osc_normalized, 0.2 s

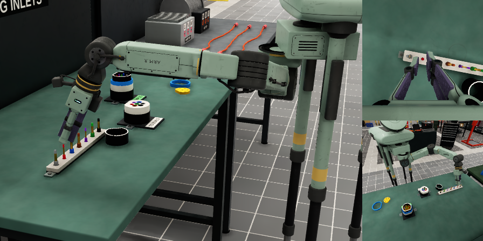R 824 292 933, 40 -5 -91, -13 -99 0, 18. Base. Camera 546 1578 1460, -1 -94 -35, -100 1 2

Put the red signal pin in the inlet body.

[-0.003, 0.000, -0.098, 0.000, 0.000, 0.000, 0.71, 0.000, 0.000, 0.000]
